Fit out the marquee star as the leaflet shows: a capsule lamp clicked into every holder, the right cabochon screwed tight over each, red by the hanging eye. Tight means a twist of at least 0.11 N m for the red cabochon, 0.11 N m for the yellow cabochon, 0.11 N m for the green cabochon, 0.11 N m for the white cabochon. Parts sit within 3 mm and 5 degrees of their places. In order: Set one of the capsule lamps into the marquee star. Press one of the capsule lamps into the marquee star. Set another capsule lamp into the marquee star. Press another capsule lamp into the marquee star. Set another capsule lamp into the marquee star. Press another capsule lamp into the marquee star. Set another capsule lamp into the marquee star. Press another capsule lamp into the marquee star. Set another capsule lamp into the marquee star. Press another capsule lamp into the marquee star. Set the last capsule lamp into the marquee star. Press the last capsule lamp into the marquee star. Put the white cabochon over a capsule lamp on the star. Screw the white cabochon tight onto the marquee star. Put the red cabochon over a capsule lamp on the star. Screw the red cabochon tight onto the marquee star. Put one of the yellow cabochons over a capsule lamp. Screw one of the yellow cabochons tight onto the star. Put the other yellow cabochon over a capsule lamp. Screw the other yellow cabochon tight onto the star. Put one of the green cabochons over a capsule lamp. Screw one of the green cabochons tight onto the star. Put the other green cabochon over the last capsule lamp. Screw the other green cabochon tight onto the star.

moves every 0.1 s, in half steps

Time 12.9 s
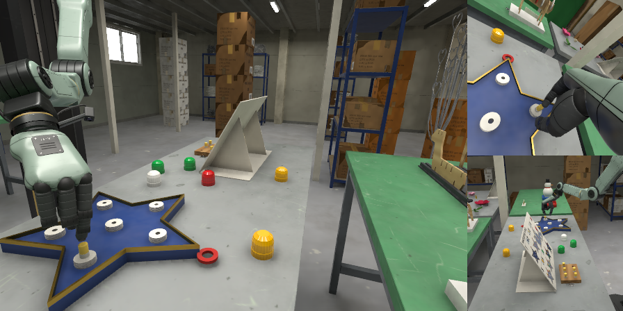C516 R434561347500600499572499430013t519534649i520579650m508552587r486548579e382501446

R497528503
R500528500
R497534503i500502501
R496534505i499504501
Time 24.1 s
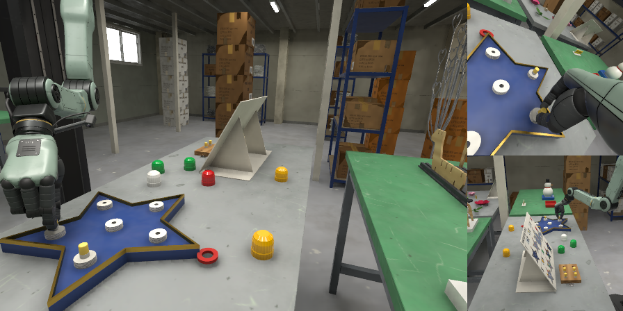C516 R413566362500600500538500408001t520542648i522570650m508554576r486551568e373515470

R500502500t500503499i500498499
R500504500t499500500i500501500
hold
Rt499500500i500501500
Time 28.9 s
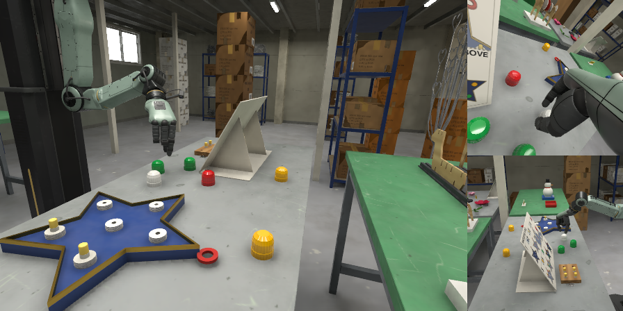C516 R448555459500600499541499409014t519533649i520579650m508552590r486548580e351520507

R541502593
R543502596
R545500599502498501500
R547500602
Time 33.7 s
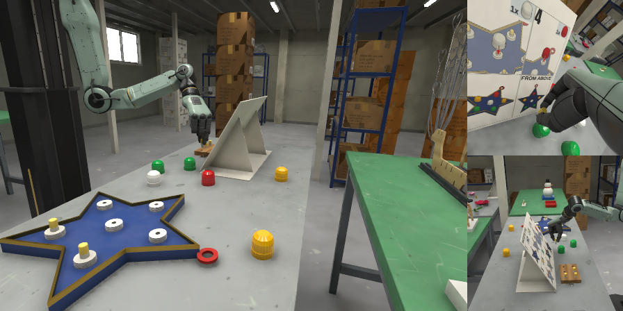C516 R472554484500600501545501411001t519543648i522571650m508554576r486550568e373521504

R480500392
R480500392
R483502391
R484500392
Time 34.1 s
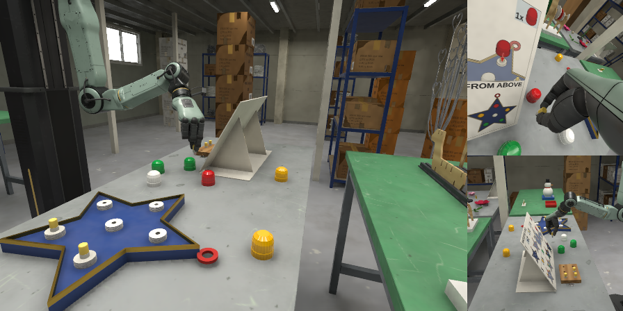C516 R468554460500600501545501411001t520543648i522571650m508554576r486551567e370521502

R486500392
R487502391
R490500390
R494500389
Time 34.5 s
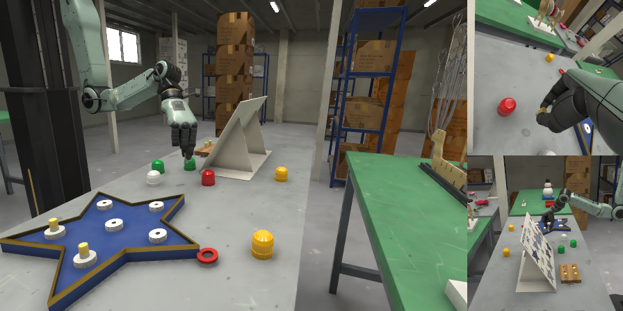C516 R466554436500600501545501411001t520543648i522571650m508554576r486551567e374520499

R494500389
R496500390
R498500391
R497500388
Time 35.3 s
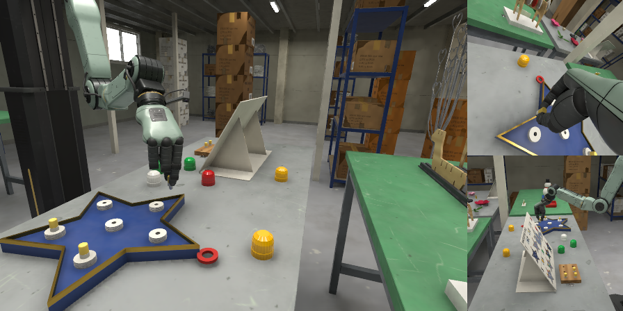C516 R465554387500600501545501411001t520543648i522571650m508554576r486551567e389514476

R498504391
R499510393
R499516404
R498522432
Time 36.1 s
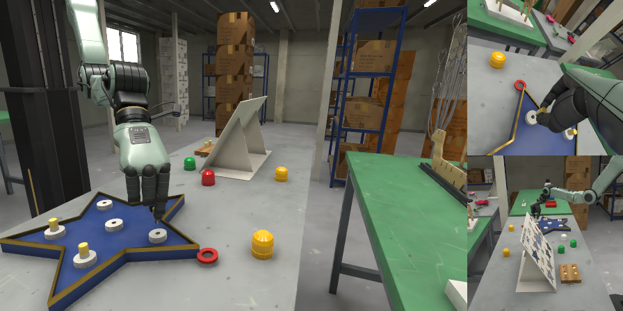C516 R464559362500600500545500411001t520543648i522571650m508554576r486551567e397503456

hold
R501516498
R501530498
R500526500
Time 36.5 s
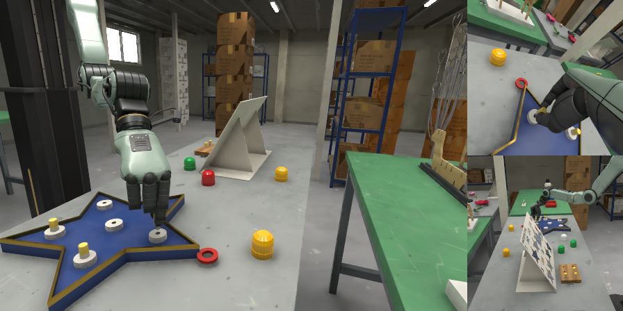C516 R464563361500600500545500411001t521543648i522571650m508554576r486551567e397503456

R500516500
R500514500
R500512500
R500508500
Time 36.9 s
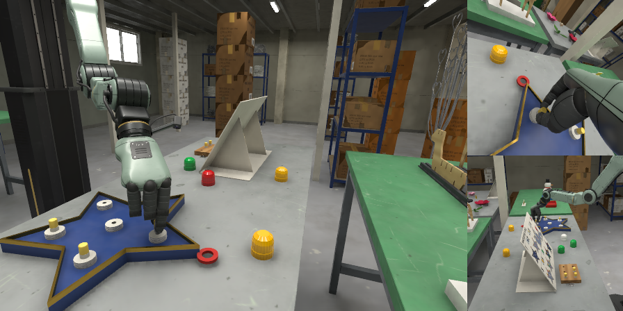C516 R464566361500600500545500410001t521543648i522571650m508554576r486551567e397503456

hold
R500500500
hold
Rt500507498i500493498
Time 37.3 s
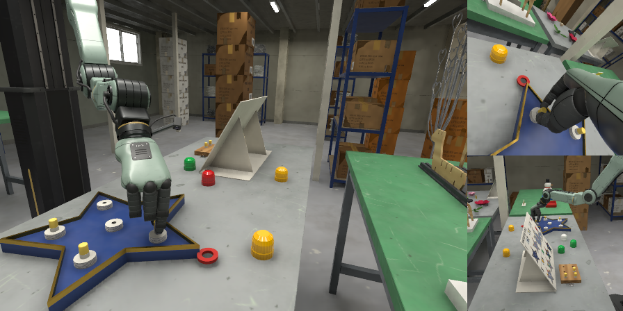C516 R464566361500600500545500410001t521542648i522571650m508554576r486551567e397503456

R500502500t500502499i500498499
Rt500499500i500501500
R500502500
Ri500501500
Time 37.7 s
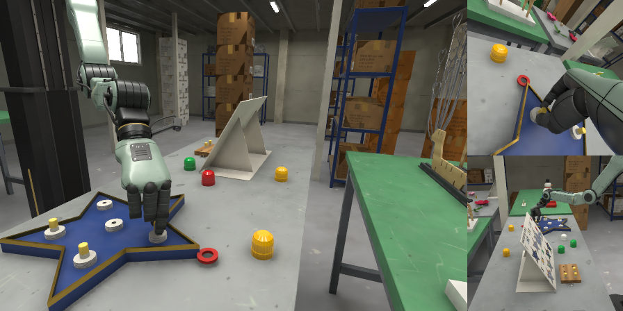C516 R464567361500600500545500411003t521541648i522572650m508554576r486551567e397503456

Rt500499500i500501500
Rt501498500i500502500
hold
R500496500
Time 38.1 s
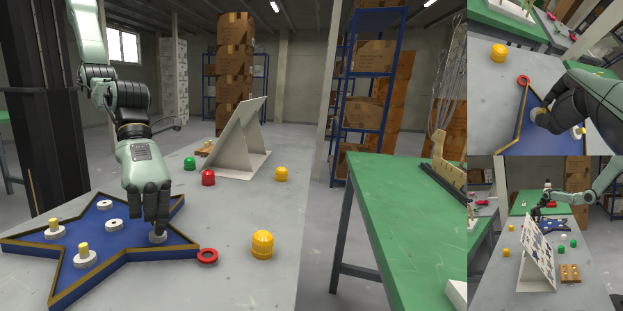C516 R464567361500600500545500410006t521539648i522574650m508554576r486551567e397503456

R499478502t499495500i499505500m500499506r500498505
R498462506m500499505r500497508
R494466515t499495500m500499509r500498509
R490480524t499497500r500499507
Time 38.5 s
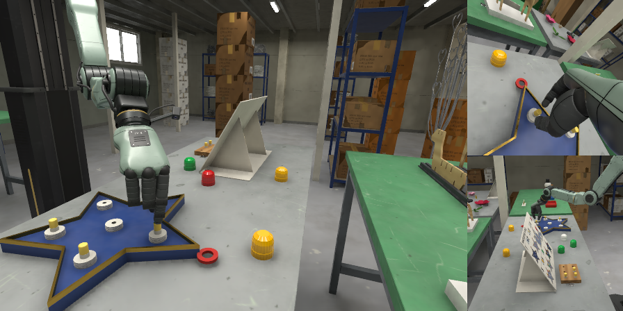C516 R463560363500600500545500410013t521534648i521579650m508552583r486548576e396504458

R490494524m500501505
R492506518i499500500m500500503r500500503
R496518509m499500503
R498526504
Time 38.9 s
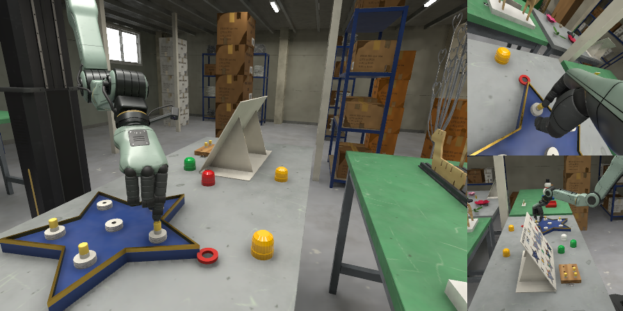C516 R462562367500600500545500410014t520533648i520579650m508552588r486548580e394507461

R500528500m500500502
R497532503
R496534505i499503501
R496530505
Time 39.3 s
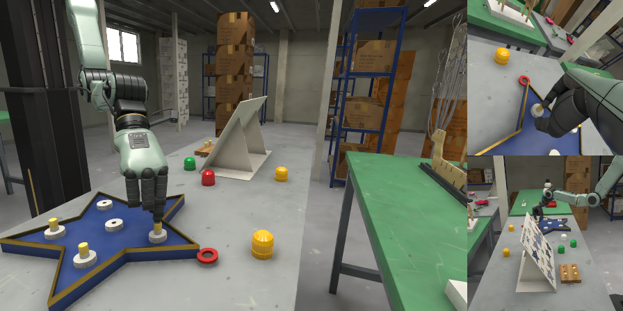C516 R462563366502600498545497411012t520533648i521576649m508552589r486548580e394507461

R496508505i499505502
R498490506i499506502
R499488502
R500490500i500501500
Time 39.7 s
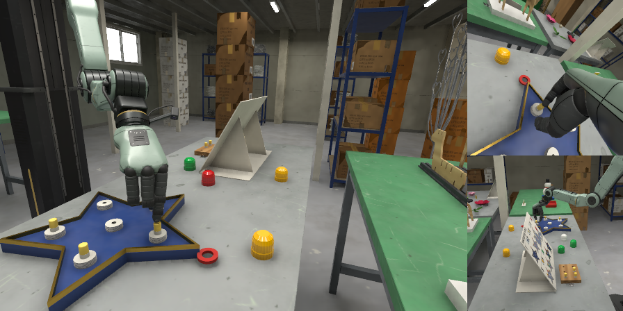C516 R462561367500600500545500411015t520533648i520581651m508552589r486548580e393507462

Ri500498499
hold
R499498502
R502488512
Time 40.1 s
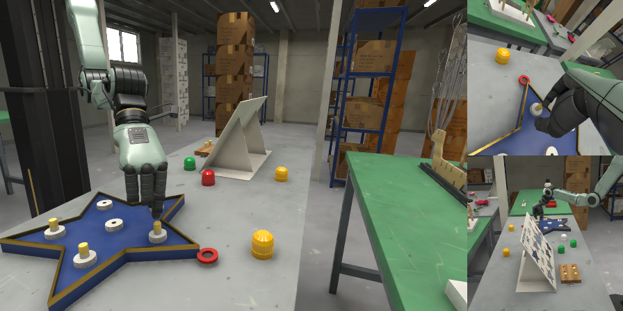C516 R462560367500600500545500410014t520533648i520579650m508552589r486548580e394507462

R502476527
R504476558
R505484587
R506492604
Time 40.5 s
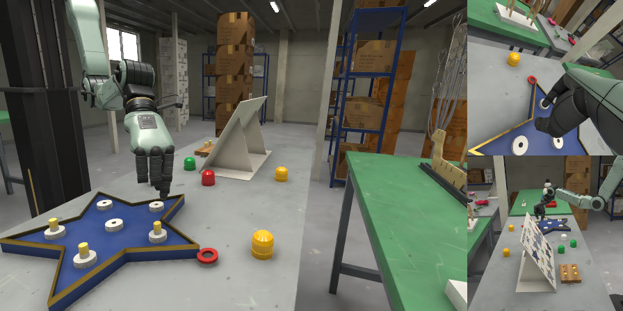C516 R462556382500600499545499410014t520533648i520579650m508552589r486548580e391512470

R507496609
R509500610
R509502610
R508502612
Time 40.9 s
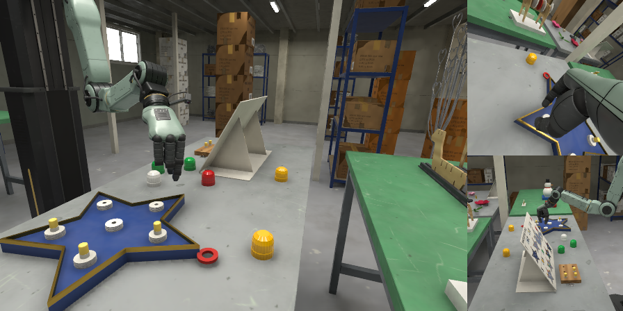C516 R464555406500600499544499410014t520533648i520579650m508552589r486548580e384517485

R508502612
R507502609502498501500
R507502609
R509502610
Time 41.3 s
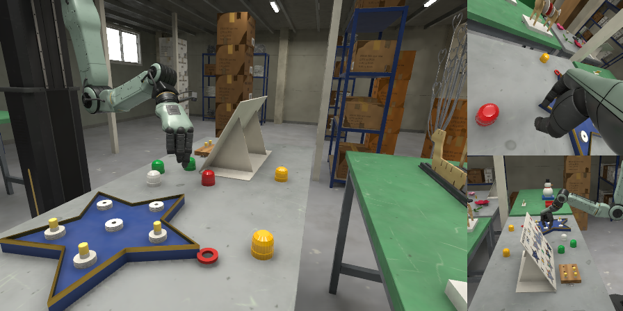C516 R465555431500600499545499411014t520533648i520579650m508552589r486548580e375520496

R510502610
R510502610
R512502611
R515502610
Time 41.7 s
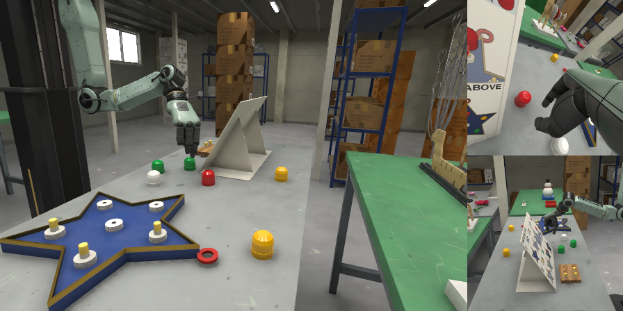C516 R467555455500600499545499411014t520533648i520579650m508552589r486548580e369521502

R516502608
R518502607
R520502608
R524502610504498502500
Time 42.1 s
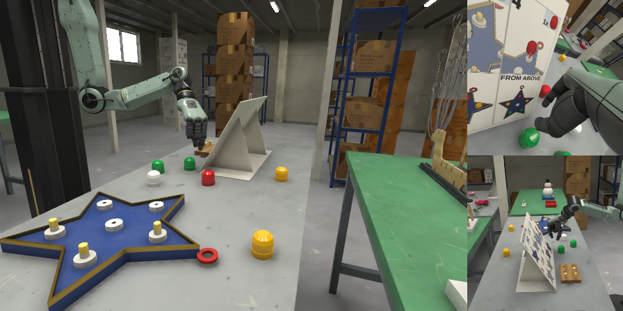C516 R470556479500600499545499411014t520533648i520579650m508552589r486548580e369521503

R524500610
R525500608
R526502608
R526502608502498501500
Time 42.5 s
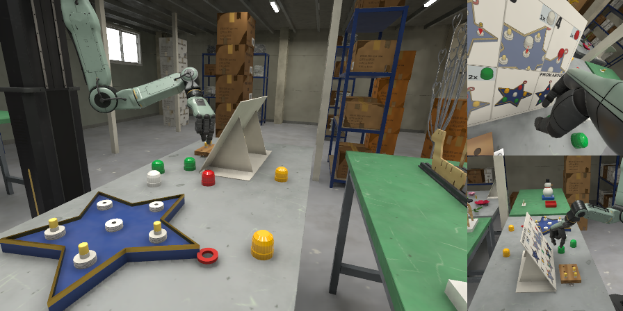C516 R475556503500600499546499411014t520533648i520579650m508552589r486548580e376520506

R526500608
R526500608
R526500608
R526502608
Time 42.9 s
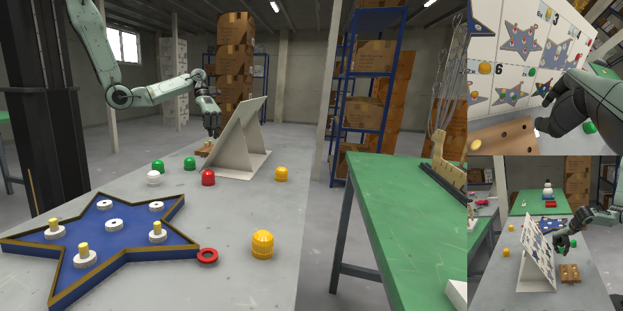C516 R481556527500600499546499411014t520533648i520579650m508552589r486548580e386518514

R525504608
R524510603
R522518594
R515524567
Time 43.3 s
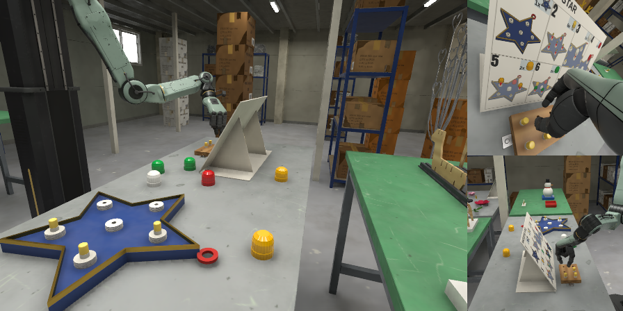C516 R485559549500600499546499411014t520533648i520579650m508552589r486548580e396513525

R508524538503498499500
R502516516
hold
hold
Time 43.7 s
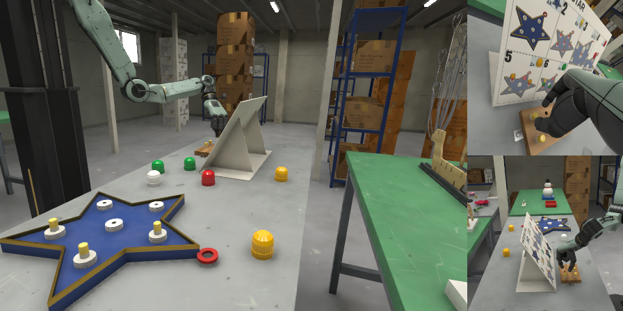C516 R486562552500600500547500412014t520533648i520579650m508552589r486548580e398512528

R502518501
R504536502i500499500
R502538501
R500532500t500503499i501496499m500500499r500500499
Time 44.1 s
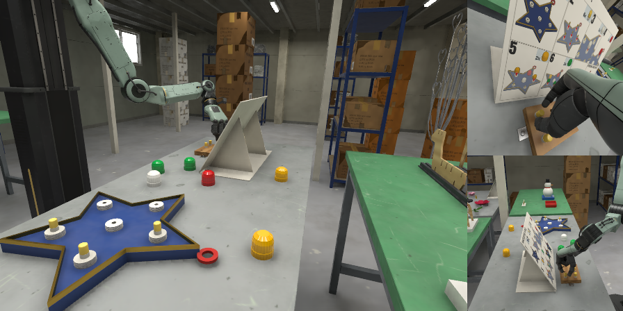C516 R486569552500600500547500412014t520533648i520578650m508552589r486548580e398512528

R500520500t499500500i500499500m499500500r501500500
R500510500t499503501i500497501r501500500
Ri500498501m500500501r500500501
Rt500503500i500495500
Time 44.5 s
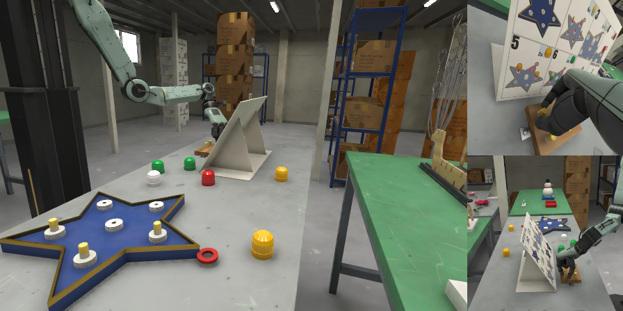C516 R486571553500600500547500412009t519535649i521575651m508552589r487548580e398512528

Rt500505500i501493500
Rt500506500
Rt500504500i501494500
Rt500505500i500497500
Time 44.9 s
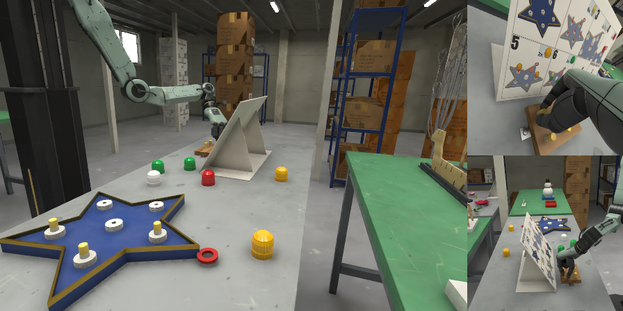C516 R486571552500600500547500412003t519540649i522570651m508552590r487548580e398512528

Rt501503499i501495498m500500499r500500499
Rt501507498i501491497m500500497r500500497
Rt501509497i502489496m500499496r500500496
Rm500500496
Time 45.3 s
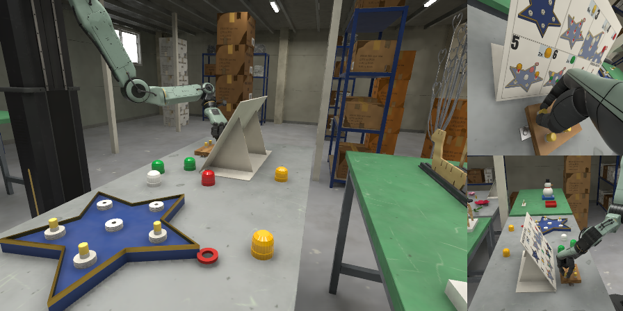C516 R486571552500600500547500412001t520541649i522569650m508552586r487549577e398512528

Rt501510497i502489497m500500496r500500496
Rm500500496
Rm500500496r500500497
R500496500i502488496m500500496r500501497
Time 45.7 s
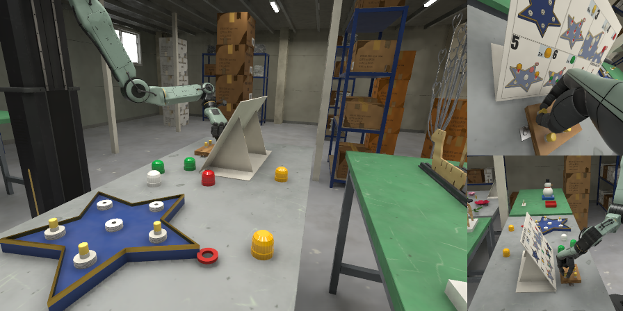C516 R486571552500600500547500412001t520541649i522569651m508552582r487549573e398512528

R500480500m500500496r500501497
R497462497t501510497m500500496r500501497
R492442477i501489496r500501497
R488434452m500501498r500501497
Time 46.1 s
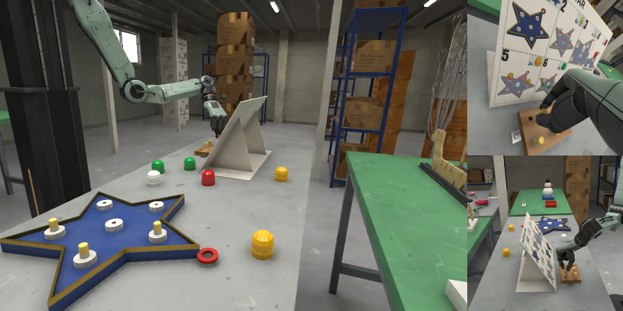C516 R485561549501600500547500412001t520540649i522568650m508552577r487550569e397513526

R481448425
R474466407m500502499r500501498
R471482397
R472492395
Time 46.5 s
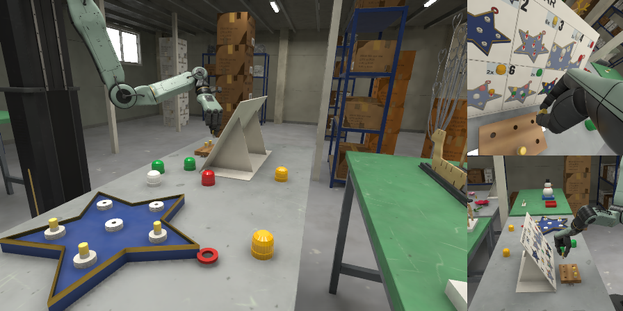C516 R480554528500600501547501412002t520540649i522568650m508554576r486551567e389517517

R470498394
R469500396
R471500397
R472502395
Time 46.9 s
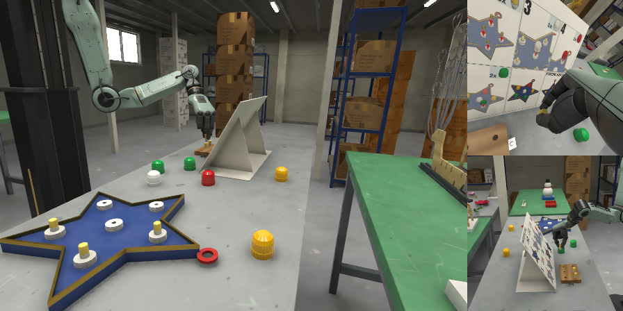C516 R474553505500600501547501412002t520540649i522568650m508554576r486551567e378520508

R472502395
R471502397498498499500
R471500397
R471500397
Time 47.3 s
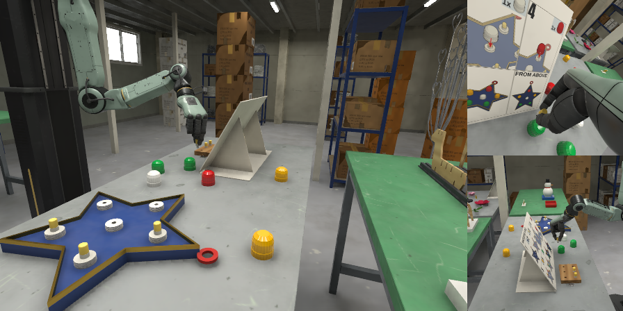C516 R468554482500600501548501412002t520540649i522568650m508554576r486551567e368521504

R472500395
R470500394
R471500397
R472502395
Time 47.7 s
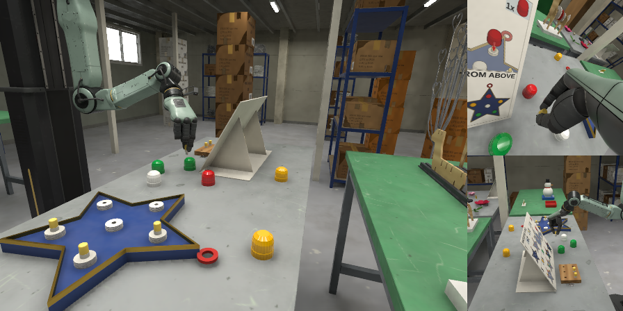C516 R462554459500600501548501412002t520540649i522568650m508554576r486551567e364521503

R472502395
R472500395497500501500
R472500395
R472500395
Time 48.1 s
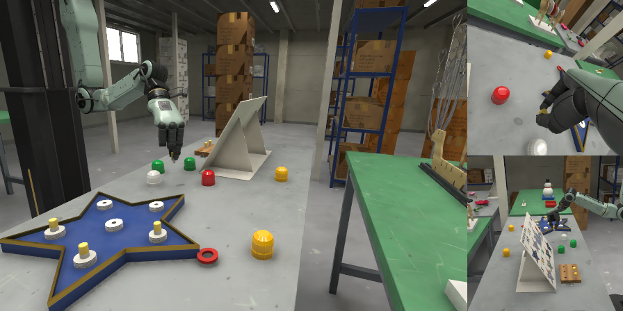C516 R456554435500600501548501412002t520540649i522568650m508554576r486551567e366521502

R472500395498500499500
R472500395
R472500395
R473500393
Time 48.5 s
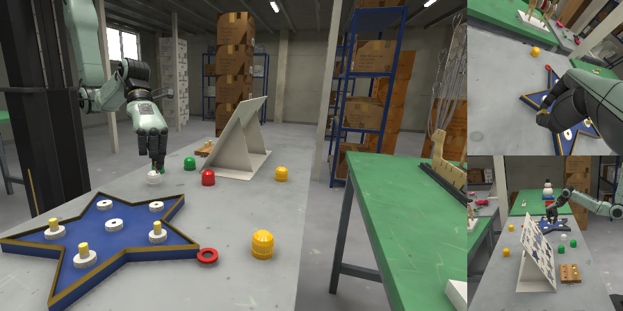C516 R450554412500600501549501413002t520540649i522568650m508554576r486551567e372520495

R474500396497500501500
R472500395
R472502395
R474504396498500499500
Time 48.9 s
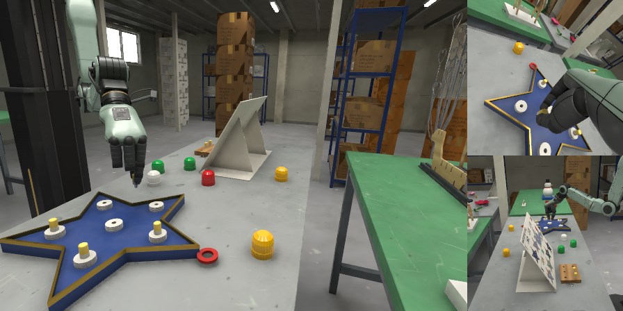C516 R444554388500600501549501413002t520540649i522568650m508554576r486551567e378518483

R474510400
R475516409
R482522434
R490524461
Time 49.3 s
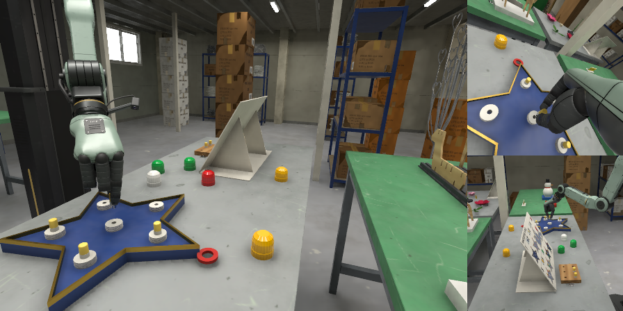C516 R439558371500600501549501413002t520540649i522568650m508554576r486551567e381514471

R497516486
R501504498
hold
hold
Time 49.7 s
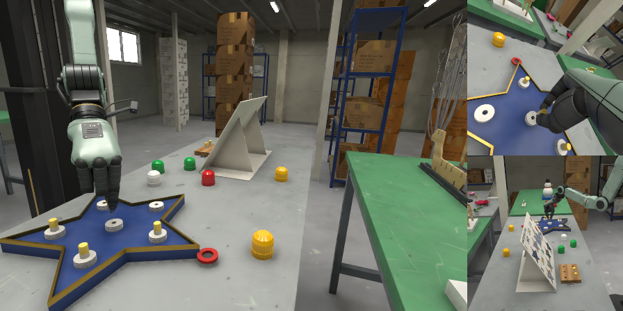C516 R439559370500600500549500413002t520540649i522568650m508554576r486551567e381514469

R503516499
R503530499
R503528499
R502518501
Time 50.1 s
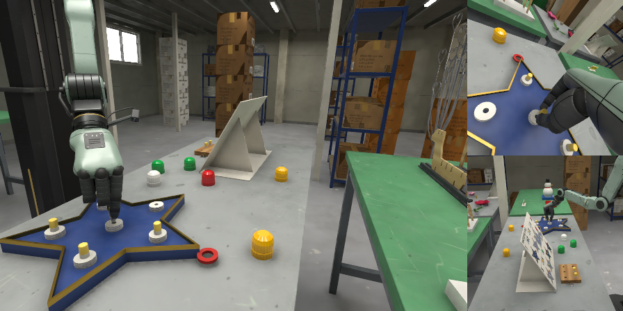C516 R440565370500600500549500413002t520540649i522568650m508554576r486551567e381514470

R500512500
R499514502
hold
R500502500
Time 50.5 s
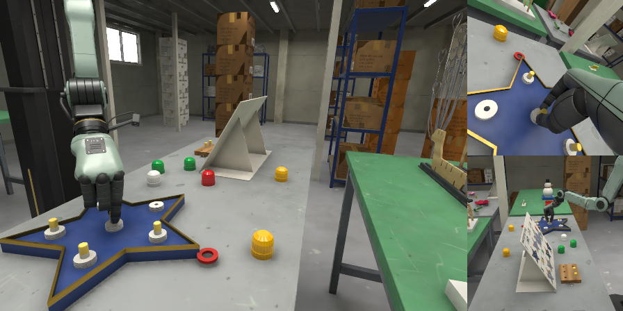C516 R440567370500600500549500413002t520540649i522568650m508554576r486551567e381514470

hold
hold
R500502500t500505499i501495499
R500504500t500499500i500499500
Ri500501500
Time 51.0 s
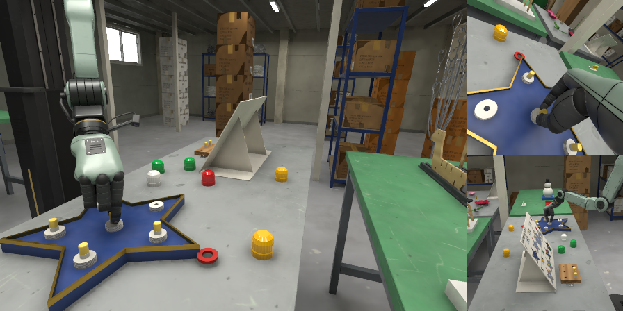C516 R440567370500600500549500413003t519540649i522569651m508554576r486551567e381514470

Rt500499500
Ri500501500
Rt500499500i500501500
Rt500495500i499505500m500500501r500500501
Ri499507499m500501504r500498506
